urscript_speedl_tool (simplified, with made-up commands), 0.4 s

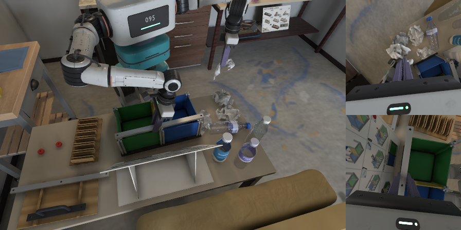R -74 689 476, -29 95 -9, -29 0 96, 21. L 253 578 785, -1 100 0, -9 0 -100, 2. Base. Camera 1616, 1 79 62, 100 -1 0

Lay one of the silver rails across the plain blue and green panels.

right: speedl(in_tool([-0.007, -0.001, 0.023, 0.00, 0.00, 0.00]), a=5)
right: rq_move(255)
left: speedl(in_tool([0.000, 0.000, 0.000, 0.00, 0.00, 0.00]), a=5)
left: rq_move(255)
set_base([0.000, 0.000, 0.000])
